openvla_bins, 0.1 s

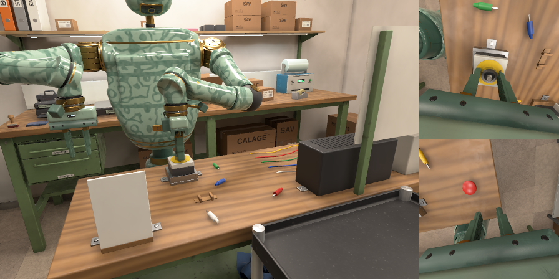R -361 33 708, 2 95 32, -94 13 -31, 30. L -90 43 770, 5 95 30, 23 29 -93, 35. Camera 361, -3 -95 -32

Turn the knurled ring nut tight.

128 128 128 128 128 128 70 128 128 128 128 128 128 107
